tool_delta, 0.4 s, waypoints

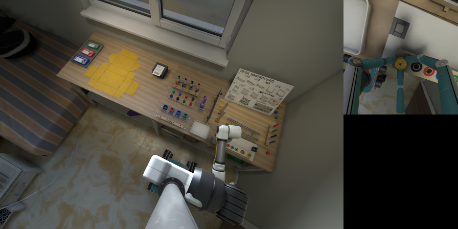R 380 1206 240, -1 100 0, 81 1 -59, 20, tips 0 -17 198, 14 8 199, -15 7 199. Base. Camera 1254, 0 93 36, 100 0 0

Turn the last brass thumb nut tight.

R500500500500500467503t500498500i501501500m499501500 B500500500
